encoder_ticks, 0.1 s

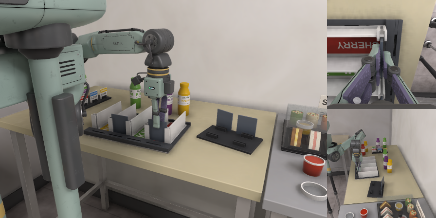R joints -44 106 64 137 -120 -96 -10, 476 -141 929, 0 1 -100, -100 -4 0, 3. Torso joints 593. Base. Camera -177 -479 1241, 84 41 -34, 44 -90 1
1548,3254,2776,3603,682,961,1931,3,593,0,0,2048

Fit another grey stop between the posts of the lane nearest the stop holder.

1548,3251,2783,3608,689,965,1929,0,593,0,0,2048
